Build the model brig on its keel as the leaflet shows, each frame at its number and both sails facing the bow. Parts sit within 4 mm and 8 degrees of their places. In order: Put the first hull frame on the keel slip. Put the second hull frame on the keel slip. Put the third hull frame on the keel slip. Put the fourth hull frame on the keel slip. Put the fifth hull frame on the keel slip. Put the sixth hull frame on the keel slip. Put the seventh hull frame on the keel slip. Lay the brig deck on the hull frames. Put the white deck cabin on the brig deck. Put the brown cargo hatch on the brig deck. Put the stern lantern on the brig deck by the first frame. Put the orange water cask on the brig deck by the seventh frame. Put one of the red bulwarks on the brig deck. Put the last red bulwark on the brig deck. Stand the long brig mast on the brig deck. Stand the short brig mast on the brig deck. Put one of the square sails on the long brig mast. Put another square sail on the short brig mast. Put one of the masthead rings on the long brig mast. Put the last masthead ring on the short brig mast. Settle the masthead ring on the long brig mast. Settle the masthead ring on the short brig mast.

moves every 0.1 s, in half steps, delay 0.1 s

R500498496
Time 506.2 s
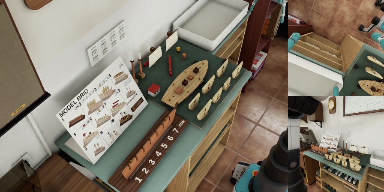C550 R651758599500600500434500425175t500404700i583548700m417548700e723668550

R499498490t500506500i495497500m505497500
R496498478t500512500i490494500m510494500
R496496476t500512500i490494500m510494500
R498496480t500511500i491495500m509495500
Rt500511500i490495500m510495500
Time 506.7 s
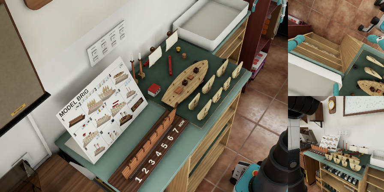C550 R650758597500600500434500425156t500416700i573542700m427542700e724668549

Rt500511500i491495500m509495500
Rt500511500i491495500m509495500
Rt500511500i491494500m509494500
Rt500511500i491494500m509494500
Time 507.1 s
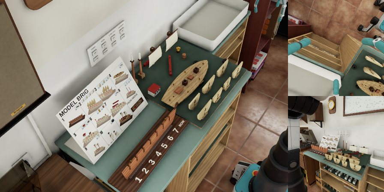C550 R650758596500600500434500425129t500430700i562536700m438536700e724668549

Rt500511500i490494500m510494500
R499496494t500511500i490495500m510495500
R499494494t500511500i490495500m510495500
Rt500512500i490494500m510494500
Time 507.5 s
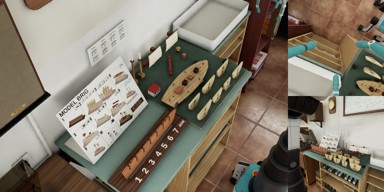C550 R650758596500600500434500425100t500445700i549528700m451528700e724668549

Rt500512500i490494500m510494500
Rt500512500i490494500m510494500
Rt500512500i489494500m511494500
Rt500512500i489494500m511494500
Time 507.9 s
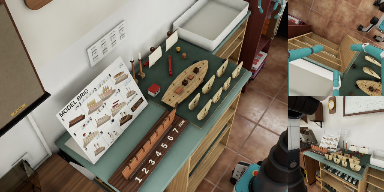C550 R650757596500600500434500425069t500461700i536521700m464521700e724667549

Rt500513500i489494500m511494500
Rt500506500i489494500m511494500 B500503503
Rt500506500i495497500m505497500 B498511511
Rt500502500 B495525524
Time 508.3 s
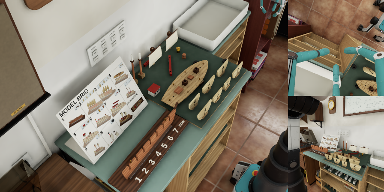C550 R650757596500600500435500424038t500476700i522513700m478513700e724667549

Rt500508498i494496498m506496498 B492540538
Rt500501500i498498500m502498500 B490552550
Rt500499500i499499500m501499500 B488559558
B487562562
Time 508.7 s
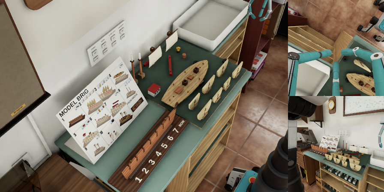C550 R622758580500600499444499417027t500481699i517510699m483510699e696666540

B486562562
B487558559
B489551553
B491541543
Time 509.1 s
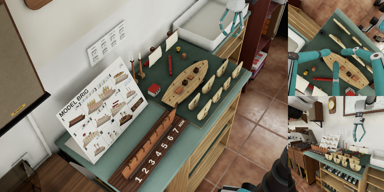C550 R588757552501600500458501409029t500479699i518510699m482510699e672666528

B494529531
B497516517
hold
hold
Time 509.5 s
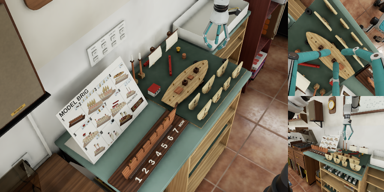C550 R570757534501600500466501406029t500479699i518510699m482510699e657668519

hold
hold
hold
hold
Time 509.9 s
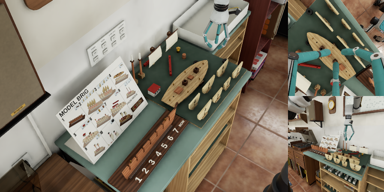C550 R571758537500600499466499406029t500479699i518510699m482510699e657668519

hold
hold
hold
hold
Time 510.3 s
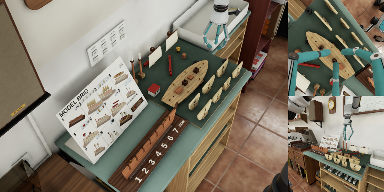C550 R570757535500600500466500406029t500479699i518510699m482510699e656667519

hold
hold
R506500497
R513502495500502500500
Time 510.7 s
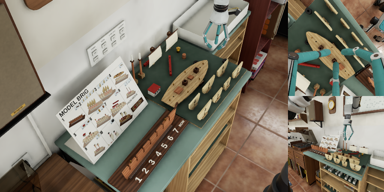C550 R570757535500600500466500406029t500479699i518510699m482510699e657667519

R521508494500502498500
R527514495500504498500
R533522493498504496500e526532505
R537528490498506496500e529544507
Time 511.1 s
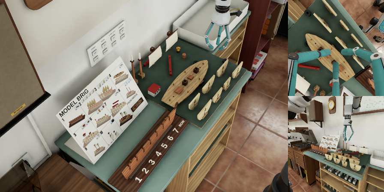C550 R573759535501600500465500406029t500479699i518510699m482510699e659669519

R540534484496504496500e533552507
R538540478496504496500e531556507
R535544469496502496500e529562507
R530548463497500494500e523568508
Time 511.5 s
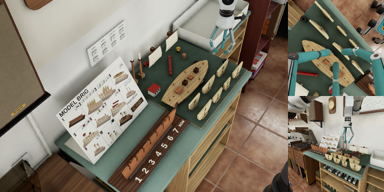C550 R580765533503600498463499407029t500479699i518510699m482510699e665678520

R522550456e519572508
R513552449497496494500e511570509
R504550444498494496500e499574510
R496548441498490496500e489572511
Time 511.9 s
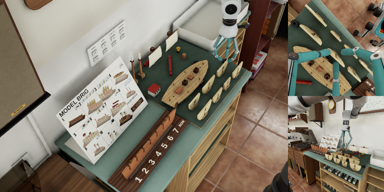C550 R583773527505600496463499407029t500479699i518510699m482510699e667686521

R486542438500488496500e481566510
R480538438502488496500e475558510
R474532439504486496500e469556511
R470524441506484499500
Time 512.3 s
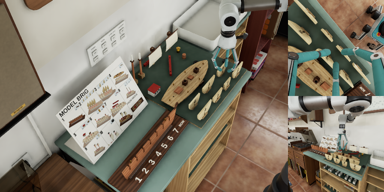C550 R582780518508600496468499405029t500479699i518510699m482510699e665698523

R467516445508484499500e463544510
R467512448510484501500e461528508
R468506457510486501500e461514508
R472502461510486501500e461510506
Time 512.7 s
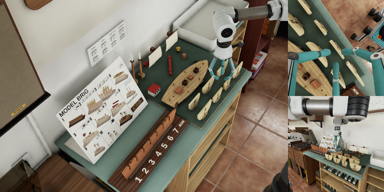C550 R577784509509600501477503403029t500479699i518510699m482510699e658706524

R475500467510488501500e465510505
R480498474508490501500e474506503
R484496480506492501500e478504502
R489496485504494500500e486500501
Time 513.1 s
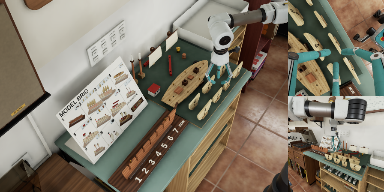C550 R572785504508599508484509402029t500479699i518510699m482510699e650708525

Re498496502
hold
hold
hold
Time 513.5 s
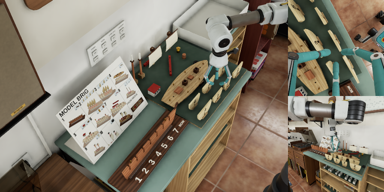C550 R571785503508599509487510401029t500479699i518510699m482510699e649708526

hold
R498520496
R498546496
R498578496502500500500
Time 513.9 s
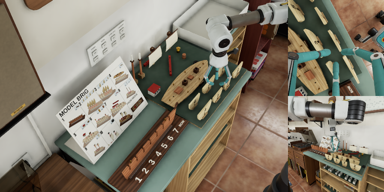C550 R571788503508599509486510401029t500479699i518510699m482510699e648709525

R500592496
R500588496
R500572496
R500544496
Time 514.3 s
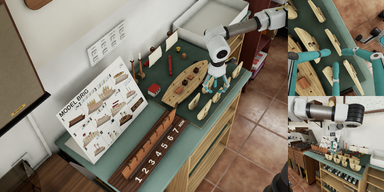C550 R570800503508599510486511402029t500479699i518510699m482510699e647712525

hold
hold
hold
hold
R502506498500498500500
